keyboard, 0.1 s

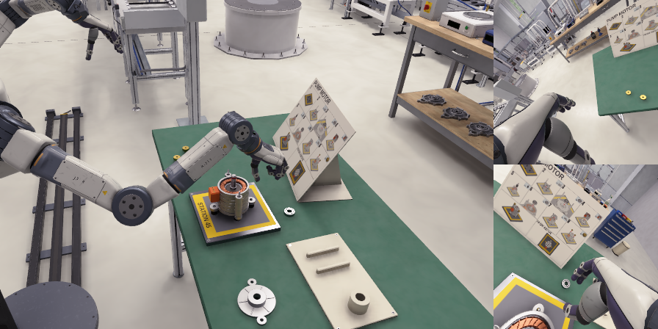R 91 705 983, 1 100 7, 96 -3 29, 44, tips 15 17 124, 23 76 125, 7 76 125, -10 41 66, -22 39 60. L -466 489 1369, 0 100 0, -71 0 -70, 96, tips 15 12 123, 21 -106 124, 4 -106 125, -13 -107 122, -28 -104 102. Camera 1714, 2 56 83, 100 -4 0

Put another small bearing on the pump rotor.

R> d20 f15 w1 k1 e3
